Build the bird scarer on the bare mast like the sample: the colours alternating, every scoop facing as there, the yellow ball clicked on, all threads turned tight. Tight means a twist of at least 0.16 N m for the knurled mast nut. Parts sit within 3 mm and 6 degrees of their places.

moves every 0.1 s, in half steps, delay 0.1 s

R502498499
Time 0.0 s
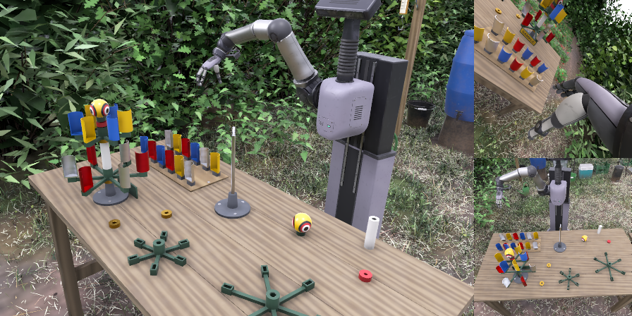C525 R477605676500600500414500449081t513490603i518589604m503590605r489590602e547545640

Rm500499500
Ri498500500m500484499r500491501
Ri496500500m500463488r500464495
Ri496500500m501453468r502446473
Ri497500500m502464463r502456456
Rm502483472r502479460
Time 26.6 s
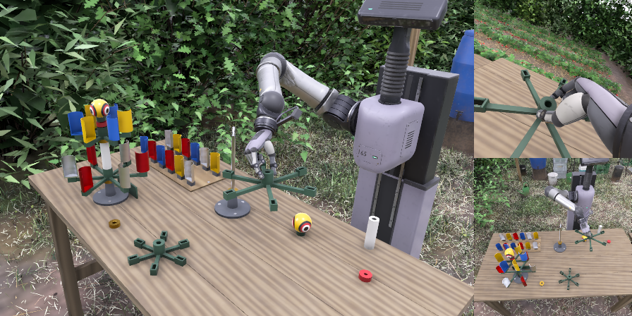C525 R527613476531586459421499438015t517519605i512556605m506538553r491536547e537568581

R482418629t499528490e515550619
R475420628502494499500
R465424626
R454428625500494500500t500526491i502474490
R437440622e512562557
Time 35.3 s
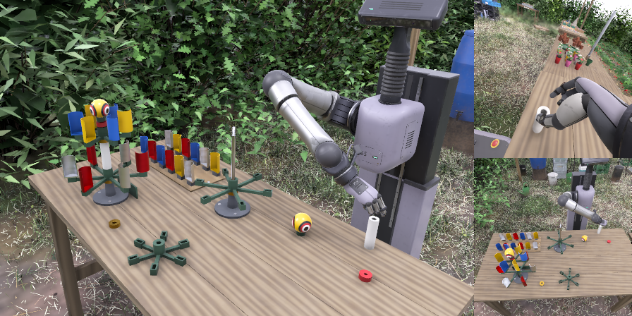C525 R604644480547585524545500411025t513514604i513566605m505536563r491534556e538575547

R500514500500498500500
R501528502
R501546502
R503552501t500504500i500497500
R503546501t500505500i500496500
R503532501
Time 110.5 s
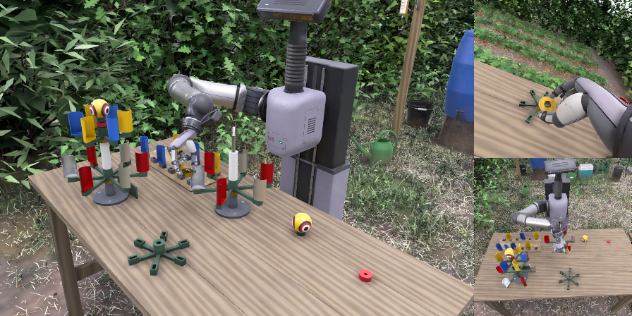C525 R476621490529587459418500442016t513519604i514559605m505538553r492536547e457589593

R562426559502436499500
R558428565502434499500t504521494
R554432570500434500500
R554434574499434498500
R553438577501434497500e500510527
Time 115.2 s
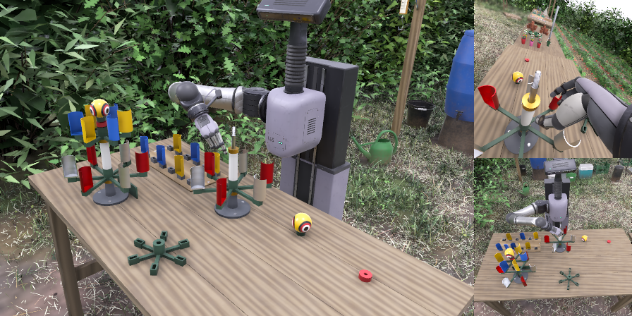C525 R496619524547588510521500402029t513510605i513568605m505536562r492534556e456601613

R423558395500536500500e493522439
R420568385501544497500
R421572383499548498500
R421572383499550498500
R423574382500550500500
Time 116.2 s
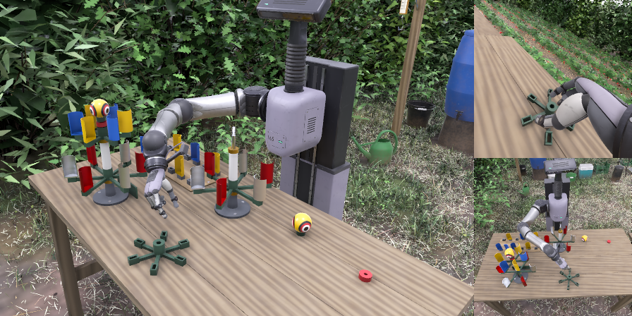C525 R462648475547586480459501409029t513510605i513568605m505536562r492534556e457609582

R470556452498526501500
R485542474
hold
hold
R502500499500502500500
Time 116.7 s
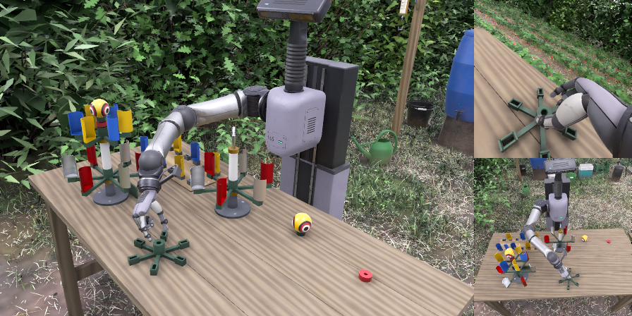C525 R456658467544586473447500415029t513510605i513568605m505536562r492534556e461613572

hold
hold
R501510502e501514502
R501524502
R501538502498502501500
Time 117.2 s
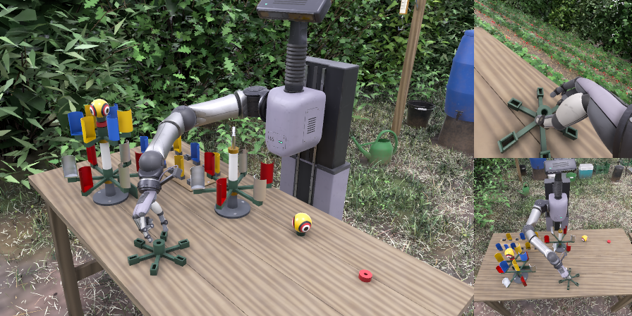C525 R456659467544586473446501416029t513510605i513568605m505536562r492534556e461613572

R500544500t500504500i500496500
R503538501t500505500i500495500
R503526501i500495500
R503512501t500504500i500495500
Rt500504500i500495500
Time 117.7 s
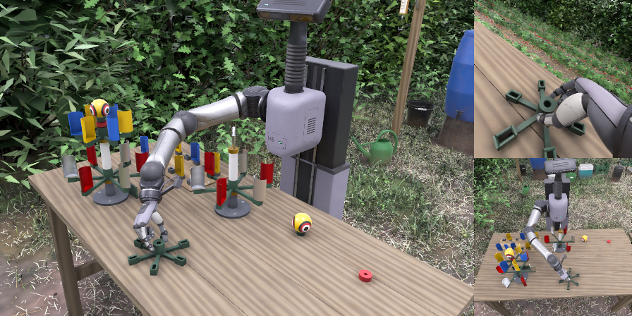C525 R456667467543585471446500416022t513515605i513563606m505536562r492534556e462617572

R502500499t500504500i500495500
Rt500504500i500494500
Rt500501500i500498500
R502496499t500510498i501490497m500500499r500500499
R503482501t501520494i503481493m500500497r500500497
R503460501501496502500t502526492i504476491
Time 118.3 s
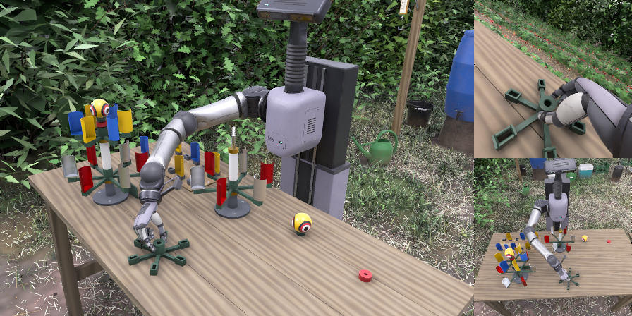C525 R456667467543586472445500416016t513518605i513558605m505536562r492534555e462618572

R507422505500486500500m500500497
R513390514500474500500t503525492i502476491m500500497r500500498e490466511
R522366527500466500500r500500498e487462520
R533360542500462500500t506525492m500500497r500500498
R545364556500460500500
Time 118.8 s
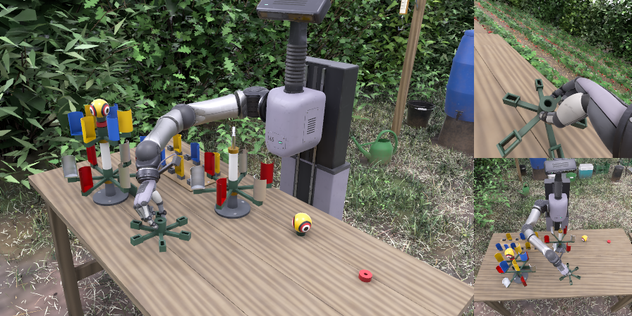C525 R458648470547586478458500409015t511519604i513557605m505536557r492534551e460612574

R554368565500460500500m500500497r500500498
R561376575500458500500e487460546
R563382580500458500500e489462541
R568390585500458500500m500501498r500501498e491470542
R571392588502460499500e494464543
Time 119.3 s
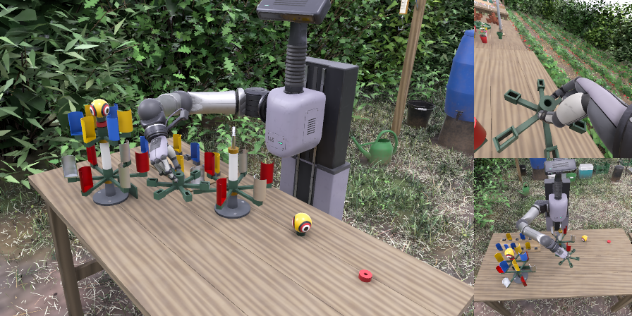C525 R470621485551586493487499401015t513519604i512557605m506537554r492534549e457602583

R575398590502460499500e496470538
R576398592502460499500e498470532
R579404595500458500500r500501499e499472530
R582410596500458500500e501470529
R590420599502460499500e501478524
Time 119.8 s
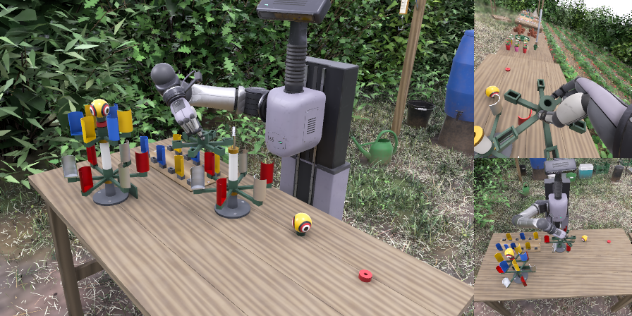C525 R485599505550586508517499402015t514519604i512557605m506538553r492535547e456595591

R593436600502462499500e501484524
R587462589502468499500e500492527
R573486573502478499500
R550508549502488499500
R528516526
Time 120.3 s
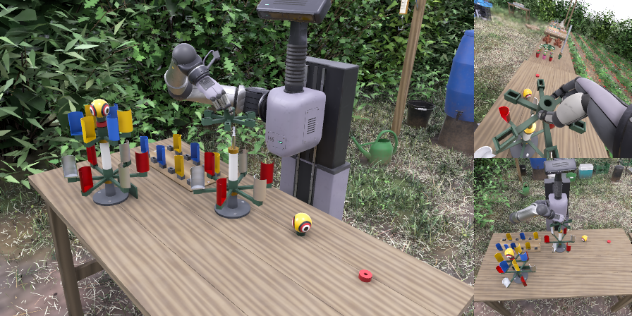C525 R503590525547586520540499408015t514519604i513557605m506538553r492536547e456592597

R513516509
hold
Rt502525491
hold
hold
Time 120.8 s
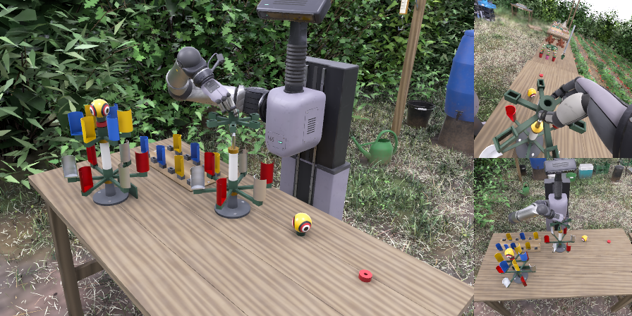C525 R505592527547586521541500409015t514520604i512557605m506538553r492536547e456593600

R502508499
R504518498499498498500
R504528498
R504534498
R502538499
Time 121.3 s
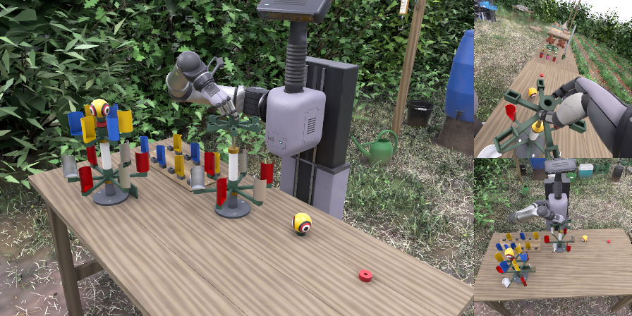C525 R505595527547586521542499409015t513520604i512557605m506538553r492536547e455594601

R502542499
R502544499
R502548499e498526510
R502552499e498528514
R504556498t501519495i503481494e499528512
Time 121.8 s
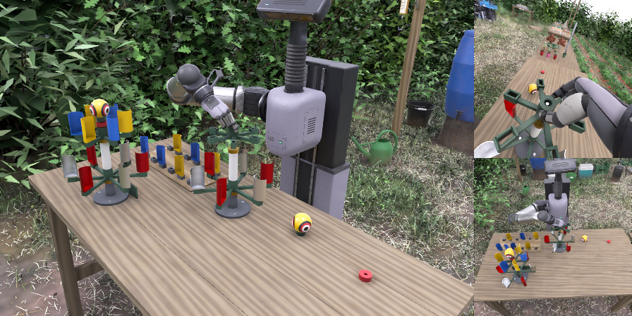C525 R505605527548585521542499409015t513520604i512557605m506538553r492536547e455598604

R504546498t500506499i501493499e500522509
R502530499t500499500i500501500
R502514499t500498500i500502500
Rt501497500i500503500
Rt500496500i500504500
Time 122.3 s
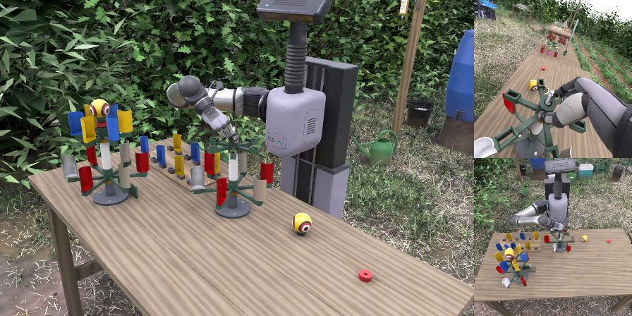C525 R505613527548585521542499409019t513517604i512560605m506538553r492536547e455603605

Rt500492500i500508500m500499504r500499504
Rt499494500i500506500m500498506
Rt499497500m500498506r500500505
R504496498m500500505r500499505
R504480498m500501504r500499504
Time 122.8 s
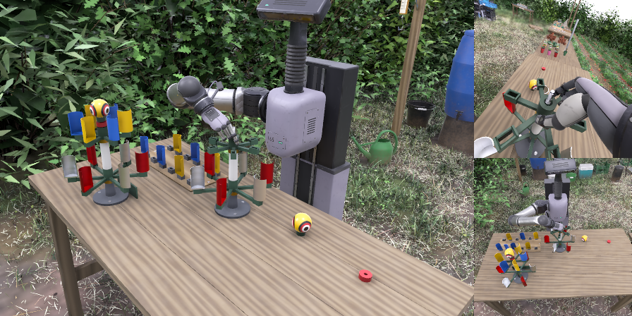C525 R505613527547585521542499409028t513511604i512567605m505535559r492535551e455603605

R504458498500502500500r500499503
R504420498501504502500
R504392494500508504500
R507384481497516508500m500500501e507438463
R512398465495524513500
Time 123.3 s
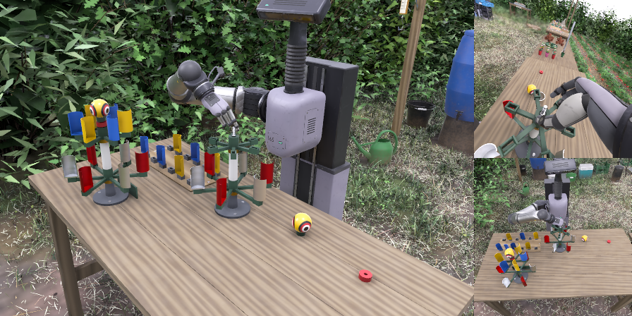C525 R505599527547586519539500408028t513511604i512567605m505537562r492534555e455597603

R518442445494530516500
R520492426495532518500
R525546408494536520500
R524582397496542524500e510484446
R527602394496542524500e513488436
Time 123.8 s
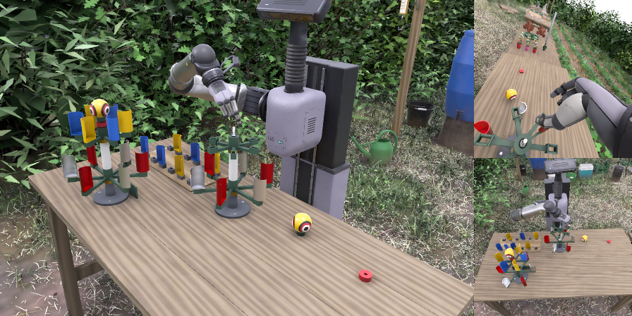C525 R508594512538592507517500401028t513511604i512567605m505536563r492534555e457586594

R523606396498540523500e516492428
R516600413499526516500
R506588435
R500568462
R501548484
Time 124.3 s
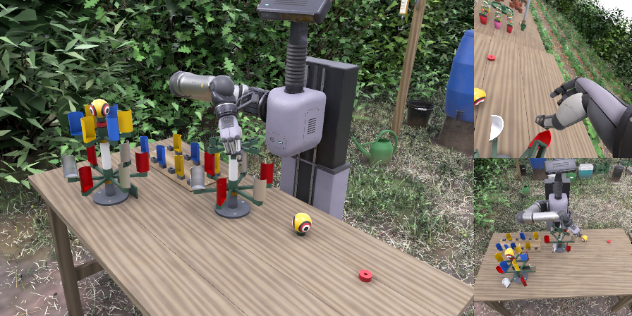C525 R511615493527596499496501400028t512511604i512567605m505536563r492534555e460585581

R500526496
R503512501498500501500
R502502499
hold
hold
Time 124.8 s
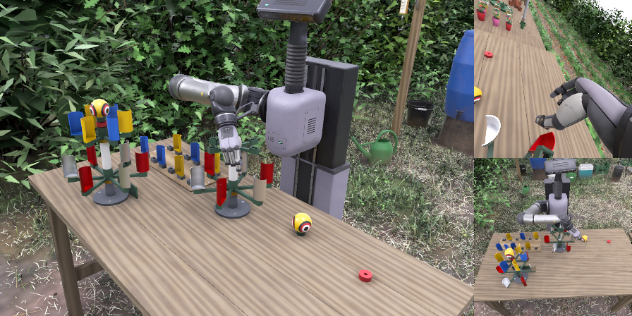C525 R511620492527596498495500400028t512511604i512567605m505536563r492534555e460587579

B497502502
B491510509
B481521518
B472532526
B464539533
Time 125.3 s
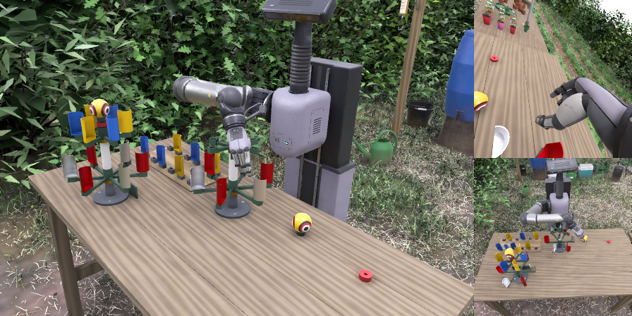C525 R521620489527596499499500400028t512511604i512567605m505536563r492534555e466587576

B460544537
B459545538
B461543536
B466537532
B473529525
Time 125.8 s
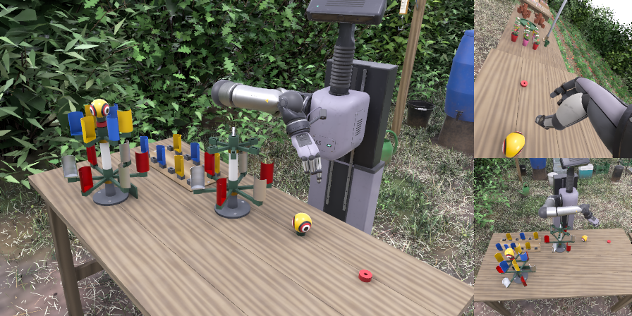C525 R565620482527596503512500401028t512511604i512567605m505536563r492534555e497587561

B482520517
B492509508
hold
hold
hold
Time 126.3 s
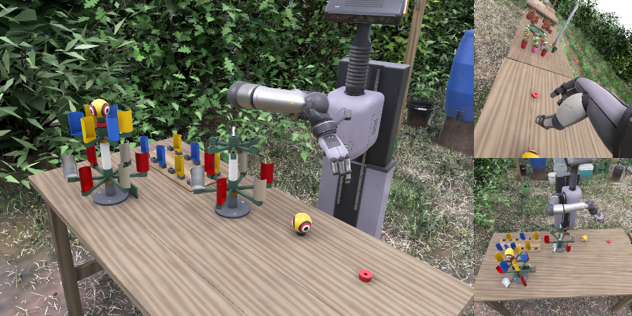C525 R578620481527596504516500401028t512511604i512567605m505536563r492534555e511587557

hold
hold
hold
hold
R506506488
R514516473
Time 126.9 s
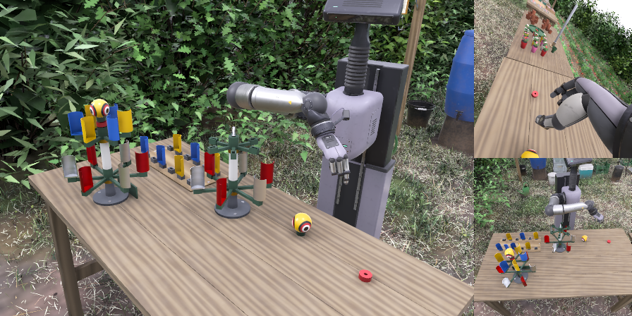C525 R578620481527596504516500401028t512511604i512567605m505536563r492534555e510587557

R523540451500510504500
R531564432499520512500e546504434
R537584420499528516500e561508419
R540596416499534521500e574512413
R541602414500536522500e588518411
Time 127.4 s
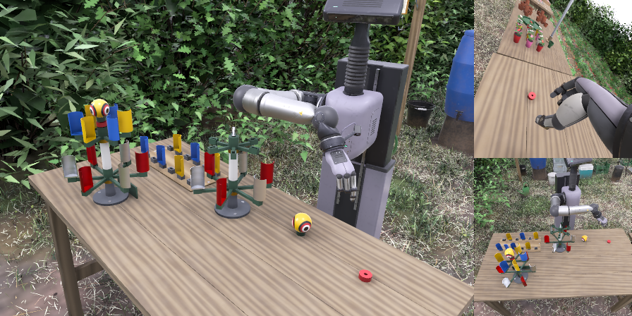C525 R582629471522598502507500400028t512511604i512567605m505536563r492534555e517588547

R541602414500538522500e600526412
R540602416500538522500e610536416
R538602422501538521500e616542426
R529592440502532519500e600546445
R520578459502524514500
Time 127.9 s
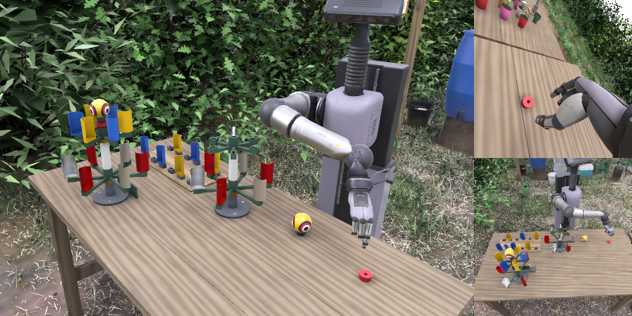C525 R590652452506600500480501402028t512511604i512567605m505536563r492534555e538594528

R510556480
R505538491
R501520497498502501500
R503508501
hold
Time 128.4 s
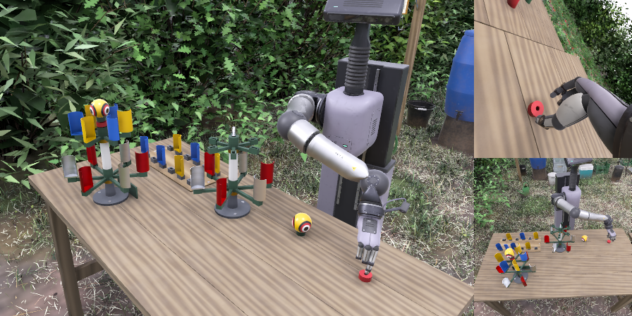C525 R592664447500600500470501405028t512511604i512567605m505536563r492534555e549600523

hold
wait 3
R498498501
hold
hold
hold
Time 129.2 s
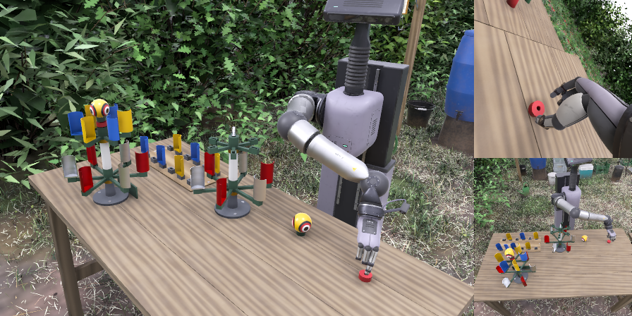C525 R592664447500600500470500405028t512511604i512567605m505536563r492534555e549600523

R499510503
R499522503
R499536503
R499540503t500504500i500496500
R501534502t500505500i500495500
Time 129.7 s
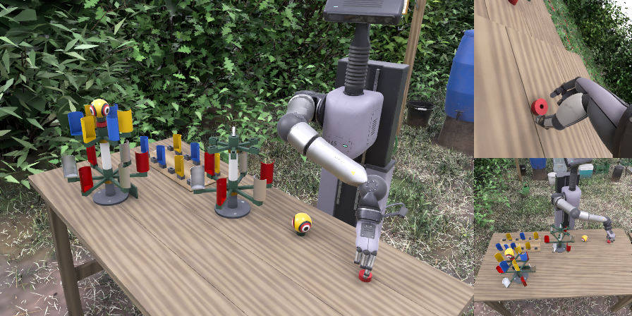C525 R592668447500600500470500405028t512511604i512567605m505536563r492534555e549602523

R501526502t500505500i500495500
Rt500504500i500495500
R500504500t500504500i500495500
Rt500504500i500494500
Rt500504500i500494500
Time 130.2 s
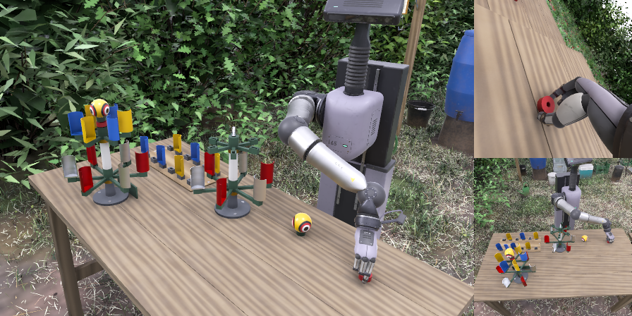C525 R592673447500600500470500405018t513517605i512560606m506536563r492534555e550604523

Rt500503499i500496499
R501496502t501509498i502491497m500500498r500500499
R501482502t501516496i502485495m500500497r500500497e496498500
R496462502t501518496i502484495
R481430507500498500500m500500497
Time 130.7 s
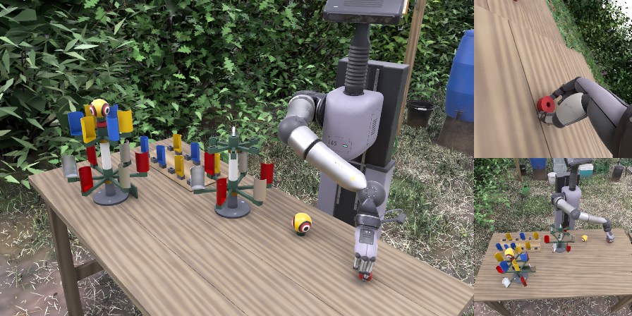C525 R592671447500600500470500405016t513518604i513557605m506537560r492534553e550604523

R460402515501494502500m500500497r500500498
R439384525500484500500r500500498e422434540
R422382536500474500500m500500497r500500498e402438559
R411382541500466500500e396448570
R408382544500462500500m500500497r500500498
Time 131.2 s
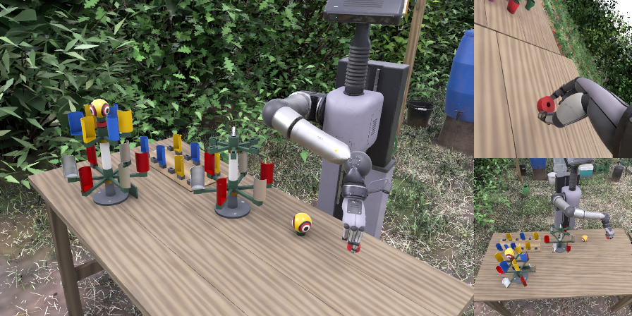C525 R581650452500600500480500402015t512519604i512557605m506537556r492534550e538593529

R411384545500462500500
R415390545500462500500
R428410539500468500500m500501498r500501498e442480568
R441436533501476502500e456494552
R459470522501486502500
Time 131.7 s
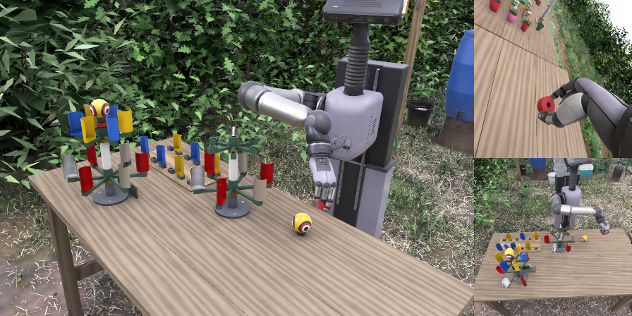C525 R562627461500600499506499400016t512519604i512557605m506537553r492534548e519584546

R476494514
Rr500501500
hold
hold
hold
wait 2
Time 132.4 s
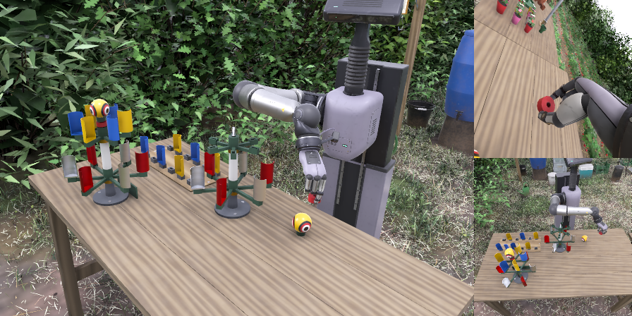C525 R558626463500600500511500401016t512519604i512557605m506538552r492536547e515585550

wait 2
B499497501
B495490504
B490480508
B485469513
R499496507 B480459517
B476451520
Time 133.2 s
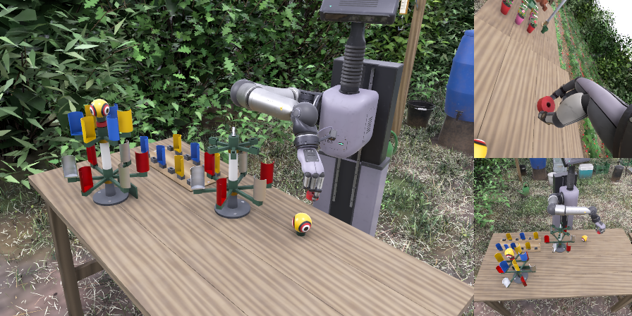C525 R557626469499600500513500401016t512519604i512557605m506538552r492536547e512584555

B474446523
B472442525
B471439525
B471439525
R501498502 B473441524
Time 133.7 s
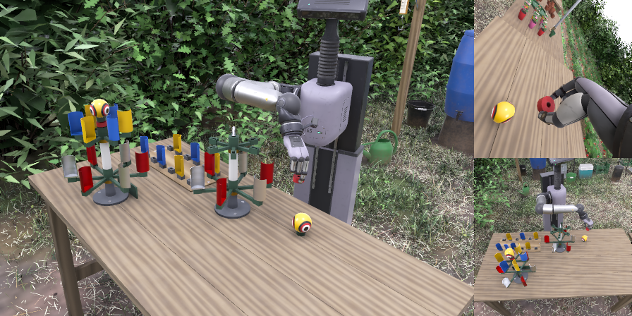C525 R550626493500600500521500402016t512519604i512557605m506538552r492536547e499585575

B474446523
B477452520
B480460517
B485469513
B490479509
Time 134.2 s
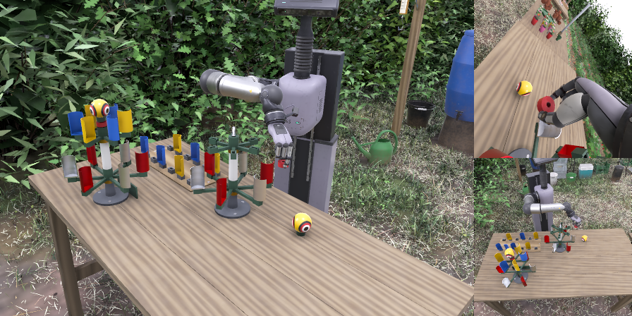C525 R542625515500600499529500404016t512519604i512557605m506538552r492536547e485585592

B495489505
hold
hold
hold
hold
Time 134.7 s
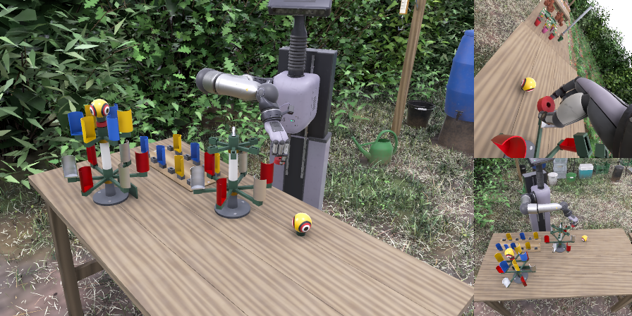C525 R541626519500600500530500405016t512519604i512557605m506538552r492536547e482585596

hold
hold
hold
R495484504t502517495
R485464510500498500500
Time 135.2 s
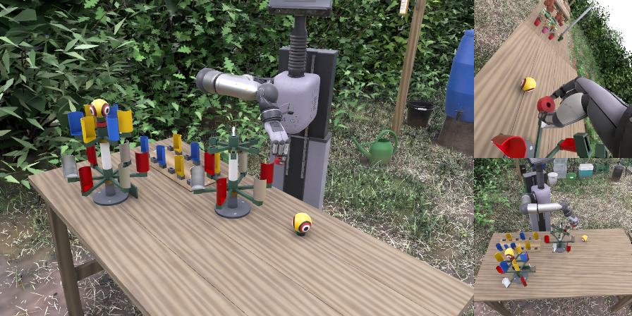C525 R541626519500600500530500405016t512519604i512557605m506538552r492536547e482585596

R469432519500488500500
R456406528500474500500e474484533
R430394529500464500500e467492538
R409398528502458499500e465500539
R390410524502456499500e468508535
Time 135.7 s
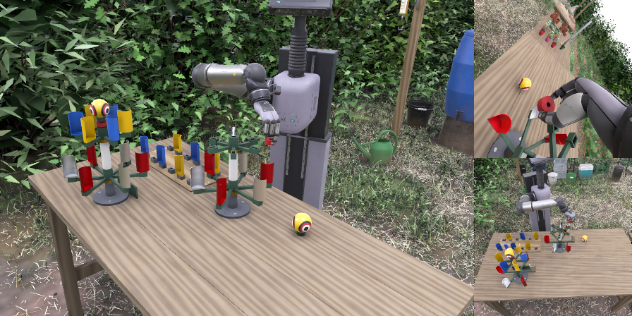C525 R531609523500600500544500410016t513519604i512557605m506538552r492536547e477582601

R383422521502456499500
R393444518500464500500
R413464513500474500500
R443488510501486502500
R469506504
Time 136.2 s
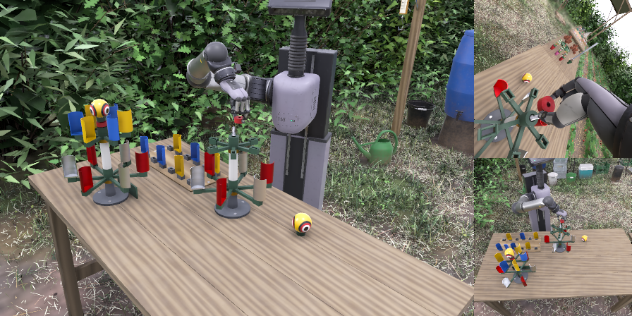C525 R508596527501600500566499425016t513519604i512557605m506538552r492536547e472583607

R487510502
R498506501
hold
hold
hold
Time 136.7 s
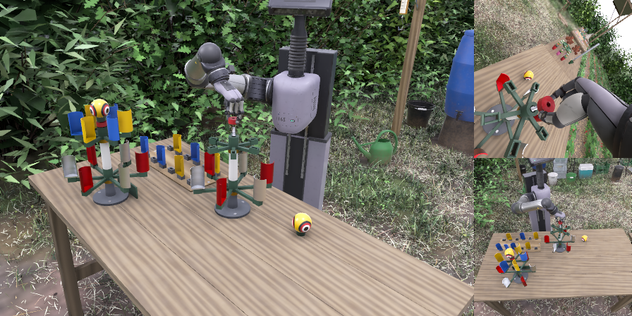C525 R505597528500600501567500426016t513519604i512557605m506538552r492536547e471583608

hold
hold
hold
R504498500
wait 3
R503506501
R504514500
R502524499
R502530499
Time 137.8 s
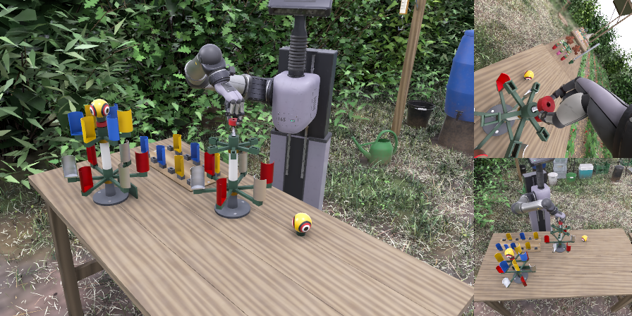C525 R506599528500600501567500426016t513519604i512557605m506538552r492536547e471584608

R503532501
R503530501e492522502
R503524501e494520501
R503518501499506498500
R503510501500546500500
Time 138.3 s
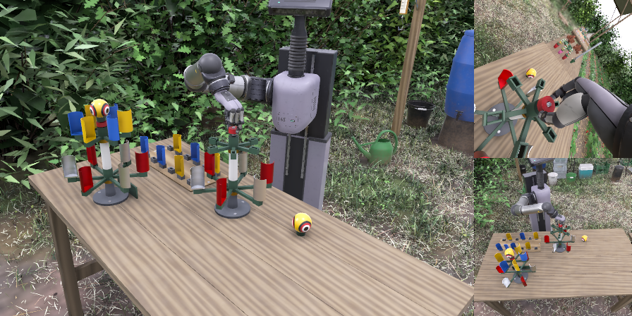C525 R505605527500600501567500426016t513519604i512557605m506538552r492536547e469587609

R503502501500590500500
R503500501500624500500e496454533
R504500500500636500500
R504500500497640499500e527448491
R504500500498642501500
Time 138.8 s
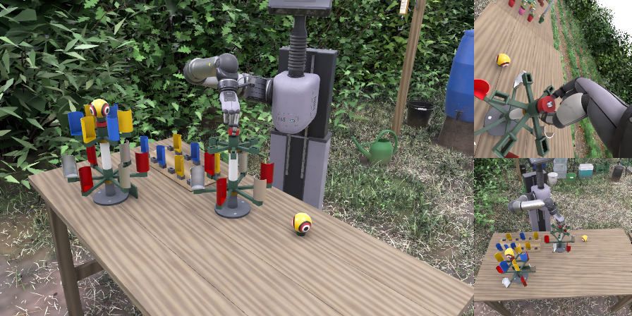C525 R505606528501600501501501400016t511519604i512557605m506538552r492536547e468581614

R504500500498642501500e561450451
R504500500498642501500t503513497i502488497
R504500500498642501500t501504499i501496499
R504500500501634502500t500499500i500501500e604446439
R504498500501594502500t501498500i500502500
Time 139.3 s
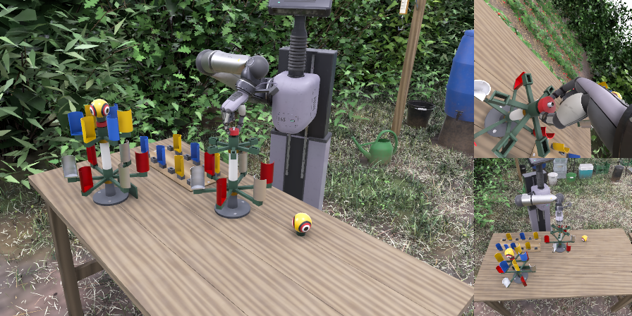C525 R505606528502600499414501449017t510519604i513558605m506538552r492536547e481570605

R508498503t501497500i499503500
R521498525501510502500t501496500i500504500e520470513
R535500550503490501500t501494500i500507500m500499504r500499504e510456535
R548498553503482501500i501506500m500500505r500498505e512452539
R553498541503478501500t502497501i501502500m500500506r500498505e511466528
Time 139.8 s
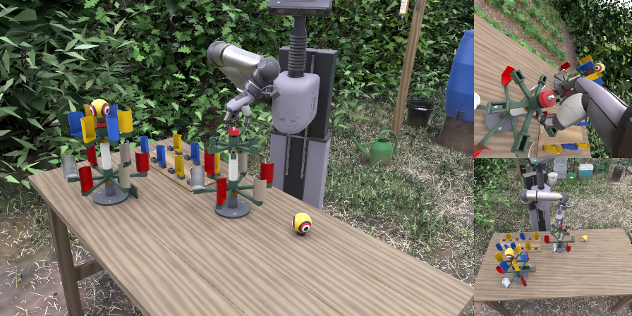C525 R508607532500600500404500474028t511513604i512570605m506537554r492535549e492562602

R553500512501478502500i501497500m500500505r500499504e514484506
R547500486500478500500i501495500m500500504r500500503
R534500464500476500500i502494500m500499503
R517500452502476499500i503496501r500500502
R490502456502476499500
